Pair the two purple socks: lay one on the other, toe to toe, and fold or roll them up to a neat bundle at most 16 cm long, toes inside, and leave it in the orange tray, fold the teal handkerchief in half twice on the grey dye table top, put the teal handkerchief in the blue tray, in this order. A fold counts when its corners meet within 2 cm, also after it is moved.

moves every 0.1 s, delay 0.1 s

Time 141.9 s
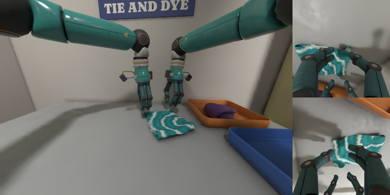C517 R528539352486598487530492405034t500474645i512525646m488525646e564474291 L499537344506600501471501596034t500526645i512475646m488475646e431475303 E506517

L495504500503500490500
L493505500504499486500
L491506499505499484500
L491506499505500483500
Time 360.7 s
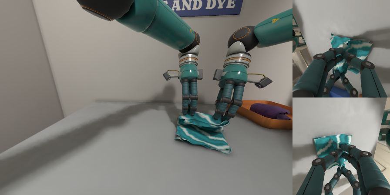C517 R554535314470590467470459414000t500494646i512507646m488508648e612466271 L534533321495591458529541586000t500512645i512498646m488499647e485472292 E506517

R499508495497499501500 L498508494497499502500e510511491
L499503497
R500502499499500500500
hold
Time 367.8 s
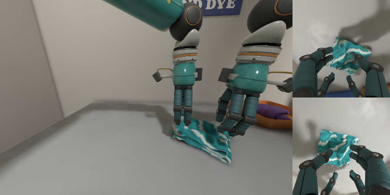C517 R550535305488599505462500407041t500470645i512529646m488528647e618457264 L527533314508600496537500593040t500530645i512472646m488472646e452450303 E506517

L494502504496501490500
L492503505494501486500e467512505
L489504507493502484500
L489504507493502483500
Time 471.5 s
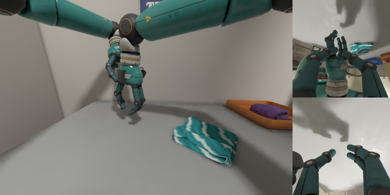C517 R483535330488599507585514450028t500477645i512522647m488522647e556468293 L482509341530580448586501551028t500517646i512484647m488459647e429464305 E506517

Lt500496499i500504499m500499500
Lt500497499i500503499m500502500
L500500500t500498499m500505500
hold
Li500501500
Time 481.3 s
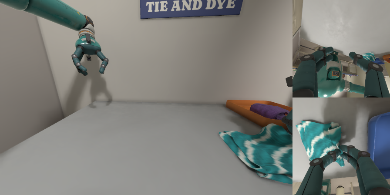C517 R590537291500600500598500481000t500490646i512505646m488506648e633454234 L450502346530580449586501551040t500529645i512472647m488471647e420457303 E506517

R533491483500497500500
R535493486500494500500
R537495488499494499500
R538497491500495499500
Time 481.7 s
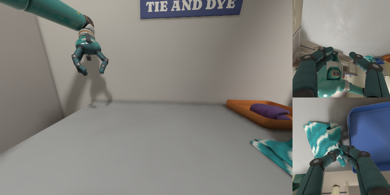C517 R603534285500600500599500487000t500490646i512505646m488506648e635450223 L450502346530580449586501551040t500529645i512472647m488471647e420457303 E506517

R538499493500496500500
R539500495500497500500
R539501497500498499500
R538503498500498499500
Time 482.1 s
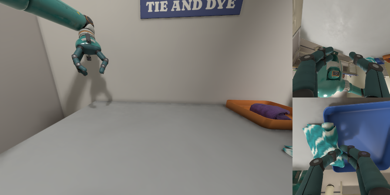C517 R620533282500600500600500492000t500490646i512505647m488506648e634447214 L450502346530580449586501551040t500529645i512472647m488471647e420457303 E506517

R538505498
R537508497
R534512497
R529515498
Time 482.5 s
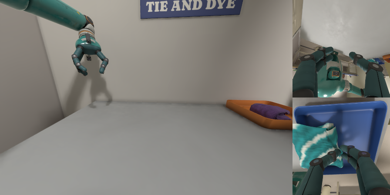C517 R637536281500600500600500493000t500490646i512505647m488506648e634447212 L450502346530580449586501551040t500529645i512472647m488471647e420457303 E506517

R524517499
R518517500
R515516500
R510512500500499500500
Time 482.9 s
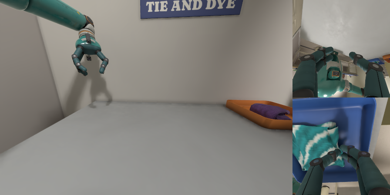C517 R646543280500600500600500493000t500490646i512505647m488506648e635449215 L450502346530580449586501551040t500529645i512472647m488471647e420457303 E506517

R506508499
R503503499
hold
hold
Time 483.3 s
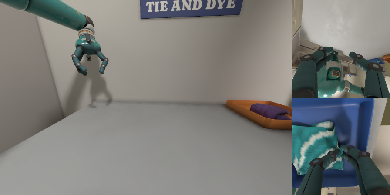C517 R649546280500600500600500494000t500490646i512505647m488506648e635451216 L450502346530580449586501551040t500529645i512472647m488471647e420457303 E506517

E498500
E483501
E454503
E420505
E390506
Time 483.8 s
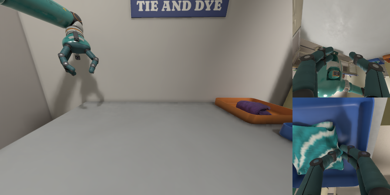C517 R645545292500600500600500502000t500490646i512505647m488506648e637450227 L442501343533580451582501558040t500529645i512472647m488471647e416456297 E500517

E372507
E369507
E381507
E408505
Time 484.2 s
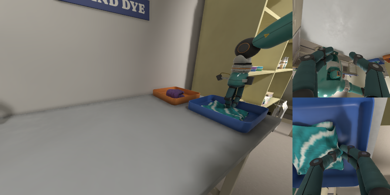C519 R598549351500600500587500550000t500490646i512505647m488506648e621454290 L395505299553580473544501590040t500529645i512472647m488471647e394460246 E469519

E443503
hold
hold
hold
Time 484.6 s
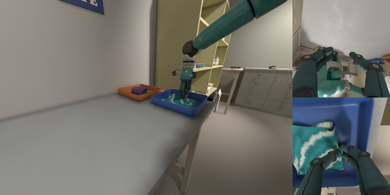C520 R553544378500600500567500574000t500490646i512505647m488506648e595449328 L377500265559580491514501599040t500529645i512472647m488471647e392455214 E454520

hold
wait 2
R500501501501500499500
R501501502503500498500
R501501504505501496500
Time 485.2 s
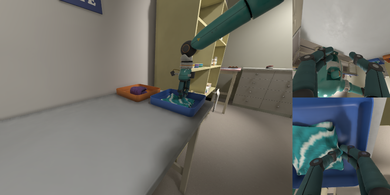C520 R551544379501600501566499575000t500490646i512505647m488506648e593449329 L377500263559580492513501599040t500529645i512472647m488471647e393455213 E454520

R501501505506501495500
R500501504505500496500
R501500503504500497500
hold
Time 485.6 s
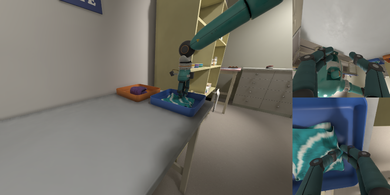C520 R552544381507599508566489574000t500490646i512505647m488506648e593449329 L377500263559580492513501599040t500529645i512472647m488471647e393455213 E454520

hold
R500501501m500483492
Rt500512494i500493496m500490494
Rt500500498i500505499m500503497
Rt500491499i500512499m500511498
R500500500t500489500i500513500m500513499
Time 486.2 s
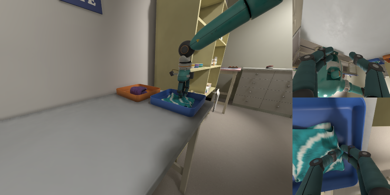C520 R552544381508599510566488574000t500491645i512507646m488507647e593449329 L377500263559580492513501599040t500529645i512472647m488471647e393455213 E454520

Rt500490501
Rt500496501i500505501m500505501
hold
Rt500497500i500502500m500503500
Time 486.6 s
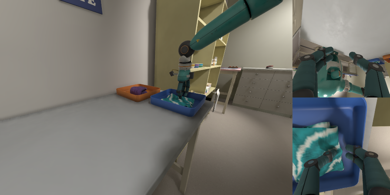C520 R552544381508599510566488574022t500480646i512519647m488519646e593449329 L377500263559580492513501599040t500529645i512472647m488471647e393455213 E454520

R500497500t500496500m500502500
R500493500
R500487500t500499500
R499482499t500496500i500505500m500505500
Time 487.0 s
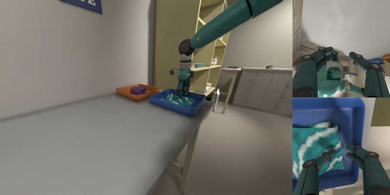C520 R552542381508599510566488574027t500477646i512520646m488521647e593448329 L377500263559580492513501599040t500529645i512472647m488471647e393455213 E454520

R497478497499500500500t500488500i500513500m500513500
R494476495498499501500t500485500i500517500m500516500
R487474492497499502500i500513500
R480472489496500503500
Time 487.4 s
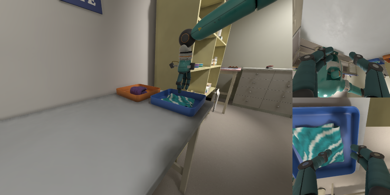C520 R550532380507599508566489575052t500465646i512534647m488533647e595446326 L377500263559580492513501599040t500529645i512472647m488471647e393455213 E454520

R476472486495500504500
R476474485495500504500
R481480489496500503500t500499500
R488487493
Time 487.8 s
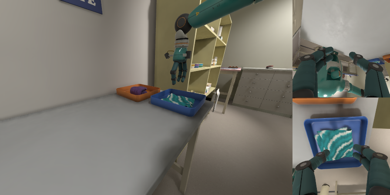C520 R540520374501600502566498575059t500462646i512538647m488537647e595444326 L377500263559580492513501599040t500529645i512472647m488471647e393455213 E454520

R494494497499500501500
hold
R500500500
hold
R500500500500499500500t500504500i500496500m500496500
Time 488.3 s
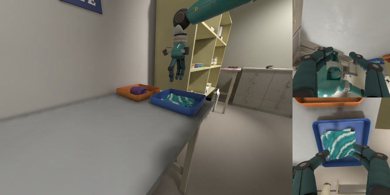C520 R538518372500600500566500575060t500461646i512538647m488537647e595444326 L377500263559580492513501599040t500529645i512472647m488471647e393455213 E454520

R499502499500496500500t500505500i500495500m500495500
R497503498500493500500t500505500i500495500m500495500
R495504497500487500500t500505500i500495500m500495500
R492506496500481500500t500505500i500495500m500495500
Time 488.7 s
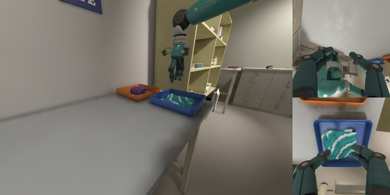C520 R537519372500600500560500580051t500466646i512533647m488533647e595444326 L377500263559580492513501599040t500529645i512472647m488471647e393455213 E454520

R491507495500478500500t500501500i500499500m500499500
R491507494500477499500t500505499i500496499m500496499
R491507494500477499500t500502500i500497500m500498500
R491507494500477500500t500506498i500496499m500496499
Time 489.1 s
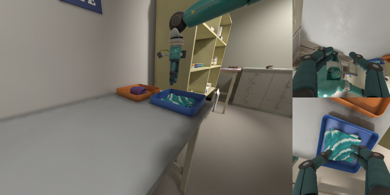C520 R533522369501600500530500595042t500470645i512529646m488529646e593446328 L377500263559580492513501599040t500529645i512472647m488471647e393455213 E454520

R491507495500477500500t500500501i500499500m500499500
R491507495500477500500t500499500
R491507495500477500500m500501501
R491507494500477500500t500499500
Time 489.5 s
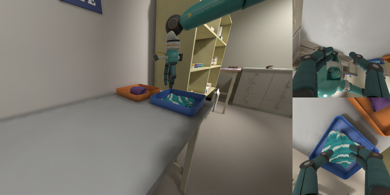C520 R529525367500600500495500600039t500471645i512528646m488527646e591447330 L377500263559580492513501599040t500529645i512472647m488471647e393455213 E454520

R491507494500476500500
R491507494500477500500
R491507495500478500500
R492507495500479500500
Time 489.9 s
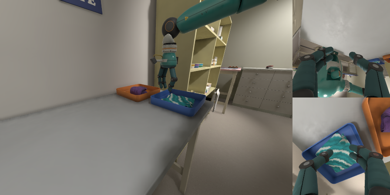C520 R525528364500600500461500592040t500471645i512528646m488528647e589449331 L377500263559580492513501599040t500529645i512472647m488471647e393455213 E454520

R494505496500484500500
R496503498500490500500
R498501499
R499500500500499500500
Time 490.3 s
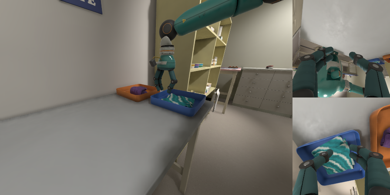C520 R523530363500600500442500582040t500471645i512528646m488528647e588450333 L377500263559580492513501599040t500529645i512472647m488471647e393455213 E454520

hold
hold
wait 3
Re502504500
hold
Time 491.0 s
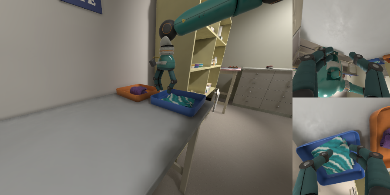C520 R523530363500600500442500582040t500471645i512528646m488528647e588450333 L377500263559580492513501599040t500529645i512472647m488471647e393455213 E454520

Re501507501
Re502510501
hold
Re501509501
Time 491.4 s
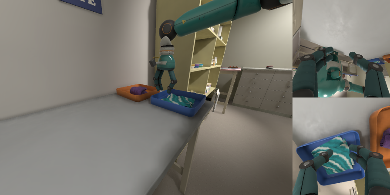C520 R523530363500600500442500582040t500471645i512528646m488528647e589453333 L377500263559580492513501599040t500529645i512472647m488471647e393455213 E454520

Re502512501
Re502513501
Re502514501
Re502517501
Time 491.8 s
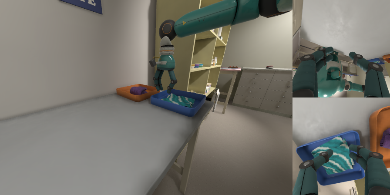C520 R523530363500600500442500582040t500471645i512528646m488528647e590458333 L377500263559580492513501599040t500529645i512472647m488471647e393455213 E454520

Re502517501
Re501519501
Re502523500
Re501527500
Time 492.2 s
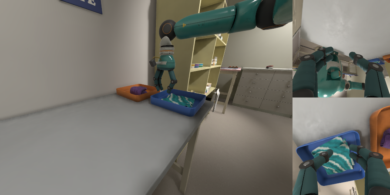C520 R523530363500600500442500582040t500471645i512528646m488528647e591465333 L377500263559580492513501599040t500529645i512472647m488471647e393455213 E454520

Rm500499499e500526500
R500502499499499502500t500505499i500497500m500496499
R500500499498499505500t500503500m500497500e508504495
R501502498496499510500t500506499i500496500m500496500
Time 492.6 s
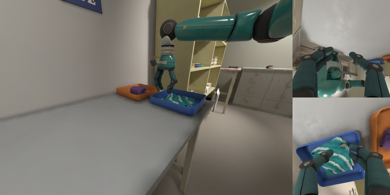C520 R523530363498600499442499581036t500473645i512526646m488526646e592474333 L376499263559580492513501599040t500529645i512472647m488471647e392455212 E454520

R501504497495498514500t500499500i500501500m500501500e517512488
R501504497495498516500t500499500i500500501m500501500e517518487
R501503498495498516500t500498501
R502504498495498515500
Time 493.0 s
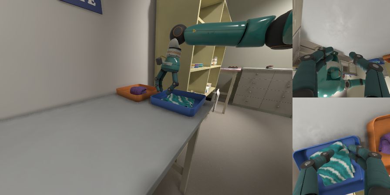C520 R523531362477597492441493580035t500474645i512525647m488525646e598479328 L377500263559580491513501599040t500529645i512472647m488471647e393455213 E454520

R501506498495498513500
R500510498497499509500
R499512498498500505500
R500514499
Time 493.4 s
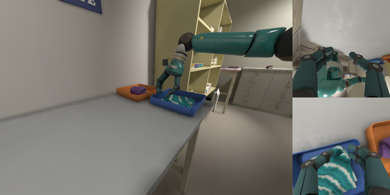C520 R522534361461591485441488580035t500473646i512525647m488525646e603487323 L377500263559580492513501599040t500529645i512472647m488471647e392455213 E454520

R499513499
R499510499
R499506500
hold
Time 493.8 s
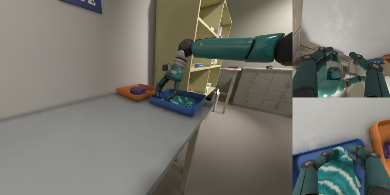C520 R522539360461591485441488580035t500473646i512525647m488525646e603490322 L377500263559580492513501599040t500529645i512472647m488471647e393455213 E454520

R500501500
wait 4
R501502500
R501504500
R501505500
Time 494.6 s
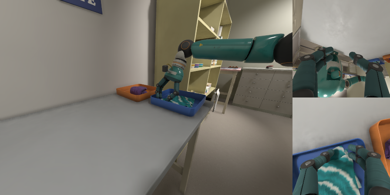C520 R522540360461591485441488580035t500473646i512525647m488525646e603491322 L377500263559580492513501599040t500529645i512472647m488471647e393455213 E454520

R500505501
R500505501501500501500
R500504500
R501504499500500500500
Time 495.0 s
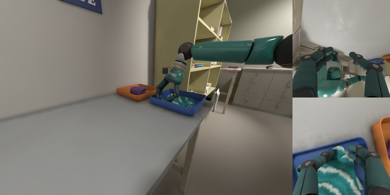C520 R522542361460591485441487580035t500473646i512525647m488525646e603492322 L377500263559580492513501599040t500529645i512472647m488471647e393455213 E454520

R501503500
R500503501
R500503500
R500503500
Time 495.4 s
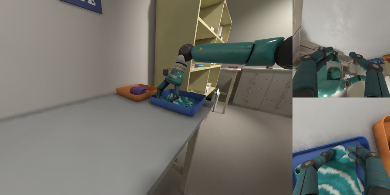C520 R523544361460591485441487580035t500473646i512525647m488525646e603492321 L377500263559580492513501599040t500529645i512472647m488471647e393455213 E454520

R500502500
R500503500
R500504500
R500500500
hold
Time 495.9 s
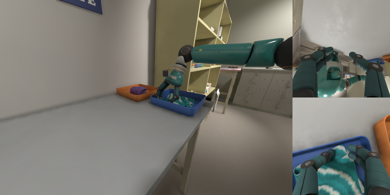C520 R523545360460591485441487580035t500474645i512525647m488525646e603493321 L377500263559580492513501599040t500529645i512472647m488471647e393455213 E454520

hold
hold
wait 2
R500501501499500500500
R499501501497500499500
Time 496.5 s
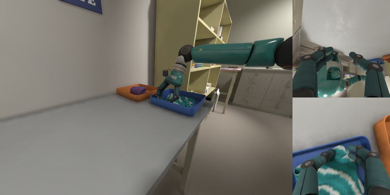C520 R523544360460591485441487580035t500474646i512525647m488525646e603493321 L377500263559580492513501599040t500529645i512472647m488471647e393455213 E454520

hold
R500501500
hold
hold
hold
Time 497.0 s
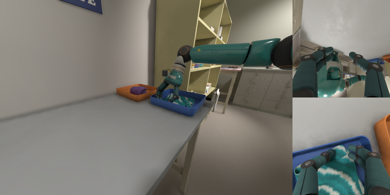C520 R523545361461590483441490580035t500474646i512525647m488525646e602493322 L377500263559580492513501599040t500529645i512472647m488471647e393455213 E454520

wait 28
Rt500500499
hold
hold
Rt500500501
Rt500500501
hold
R500501500498500499500
R500502501497500498500
R500502501497500499500m500499500
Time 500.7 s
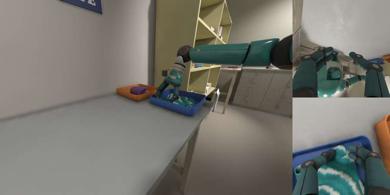C520 R522545361462591481441492580034t500474646i512525647m488526646e602493323 L377500263559580492513501599040t500529645i512472647m488471647e393455213 E454520

hold
Rm500500501
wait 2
R500502499501500500500
R500503499
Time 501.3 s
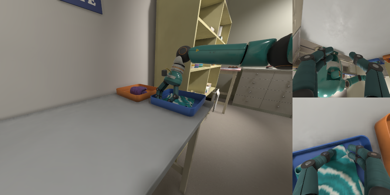C520 R522545361462590480441493580034t500474646i512525647m488525646e601493323 L377500263559580492513501599040t500529645i512472647m488471647e393455213 E454520

R500503500501500500500
hold
Rm500501501
hold
Rt500504500i500496500m500497501
R500503500500495500500t500504499i500496499m500497500
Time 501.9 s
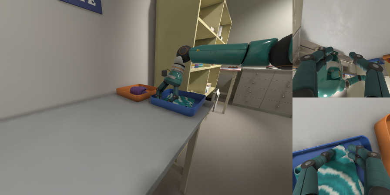C520 R522545361462591482441491580034t500474646i512525647m488525647e601493323 L377500263559580492513501599040t500529645i512472647m488471647e393455213 E454520

R500503500501492500500t500508498i500493498m500494499
R500503500501494500500t500510497i500492498m500492498
hold
Rt500504499
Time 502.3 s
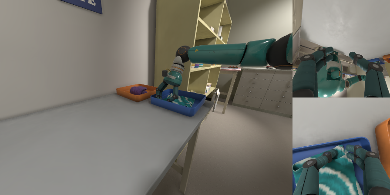C520 R522545361463591480435490575021t500482644i512518645m488520646e600493324 L377500263559580492513501599040t500529645i512472647m488471647e393455213 E454520

Rt500500501i500499500m500498500
Rt500498502
Ri500501501m500500501
Rt500498501
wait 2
R501500499t500499500m500501501
R501498499
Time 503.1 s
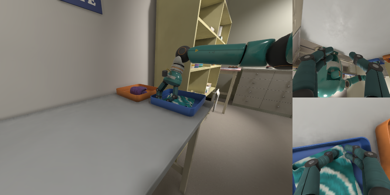C520 R522545361463591480435490575017t500483645i512516646m488517645e600493324 L377500263559580492513501599040t500529645i512472647m488471647e393455213 E454520

R500494500
R500490500t500499500i500501500
R500486500t500495501i500505501m500504501
R501485501t500487501i500514501m500512501
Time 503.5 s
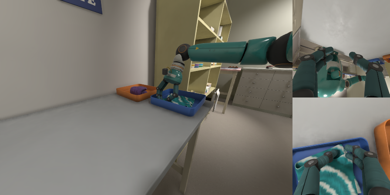C520 R522542361463591480435490575018t500482645i512516646m488518646e600491324 L377500263559580492513501599040t500529645i512472647m488471647e393455213 E454520

R502485502t500483500i500518500m500517500
R503486502t500486500i500515500m500514500
R502492501
hold
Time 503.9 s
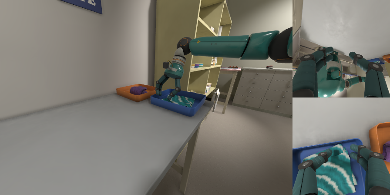C520 R523536361463591480435490575049t500466645i512532647m488532647e601488324 L377500263559580492513501599040t500529645i512472647m488471647e393455213 E454520

hold
hold
hold
R501499501499503499500t500505500i500495500m500495500
R502499503499506497500
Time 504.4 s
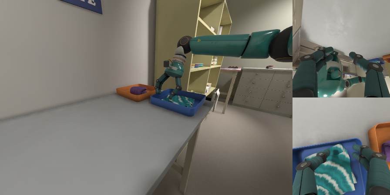C520 R523535362463591480435490575055t500463645i512536647m488535647e601488325 L377500263559580492513501599040t500529645i512472647m488471647e393455213 E454520

R503497505499512494500t500505500i500495500
R504496507499517492500t500504499m500497499
R505496509498519490500t500501500i500499500m500499500
R505496509498520490500i500499500
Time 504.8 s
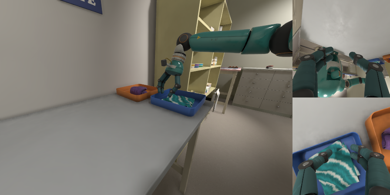C520 R525534365470594485454499589044t500469645i512531647m488530646e600482326 L377500263559580492513501599040t500529645i512472647m488471647e393455213 E454520

R505495509498520490500
R506495509498521489500
R506496510499521490500
R505497511499521492500
